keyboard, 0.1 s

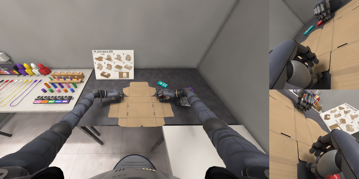R 225 650 477, -42 90 13, -86 -44 27, 20, tips 15 30 124, 21 65 126, 4 65 125, -12 66 122, -28 68 109. L -126 650 473, 41 90 14, -85 44 -29, 20, tips 15 -30 124, 21 -65 125, 4 -65 125, -12 -66 122, -28 -68 109. Base. Head 0 48. Camera 672, 0 74 67, 100 0 0

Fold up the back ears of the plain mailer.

R> a3 z4 L> d4 w2 z3 thumb 0 1 0
